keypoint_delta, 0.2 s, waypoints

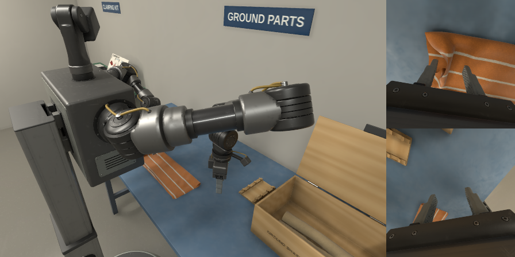R 92 611 657, 0 100 0, -22 0 -98, 60. L -251 772 1112, 0 100 0, 60 1 -80, 52. Base. Camera 803, -1 49 87, 100 1 0

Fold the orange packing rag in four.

R500500500 L495496506503501497497501504 B500500500
